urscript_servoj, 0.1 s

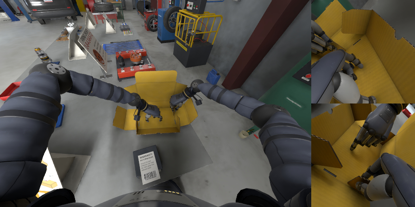R joints 68 36 -83 73 110 -61 -70, 559 -129 848, 1 1 -100, -8 100 1, 0, tips 18 43 123, 16 53 126, 6 45 62, -10 43 56, -22 42 51. L joints 96 17 -136 88 -31 17 114, 494 10 819, 0 0 -100, -6 100 0, 45, tips 15 -6 124, 15 -89 125, 6 -44 73, -10 -41 65, -22 -39 58. Torso joints 705. Base. Head 0 49. Camera 124 0 1414, 66 0 -75, 0 -100 0
servoj([1.1908, 0.6257, -1.4523, 1.2690, 1.9271, -1.0709, -1.2166]) # right
rq_move(255) # right
set_thumb([0.018, 0.043, 0.123]) # right
set_index([0.016, 0.053, 0.126]) # right
set_middle([0.006, 0.045, 0.062]) # right
set_ring([-0.010, 0.043, 0.056]) # right
set_little([-0.022, 0.042, 0.051]) # right
servoj([1.6760, 0.3039, -2.3763, 1.5382, -0.5331, 0.3004, 1.9829]) # left
rq_move(135) # left
set_thumb([0.015, -0.006, 0.124]) # left
set_index([0.015, -0.089, 0.125]) # left
set_middle([0.006, -0.044, 0.073]) # left
set_ring([-0.010, -0.041, 0.065]) # left
set_little([-0.022, -0.039, 0.058]) # left
set_torso([0.705])
set_base([0.000, 0.000, 0.0000])
set_head([-0.0002, 0.8557])

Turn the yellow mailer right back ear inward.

servoj([1.1691, 0.5999, -1.4572, 1.2133, 1.9259, -1.0731, -1.2495]) # right
set_thumb([0.021, 0.080, 0.099]) # right
set_index([0.026, 0.009, 0.096]) # right
set_middle([0.006, 0.045, 0.063]) # right
set_little([-0.021, 0.042, 0.051]) # right
servoj([1.7466, 0.3102, -2.3805, 1.5716, -0.5099, 0.3212, 2.0125]) # left
rq_move(122) # left
set_thumb([0.015, -0.002, 0.124]) # left
set_index([0.015, -0.092, 0.125]) # left
set_middle([0.006, -0.044, 0.074]) # left
set_ring([-0.010, -0.040, 0.065]) # left
set_little([-0.022, -0.039, 0.059]) # left
set_base([0.000, 0.000, 0.0002])
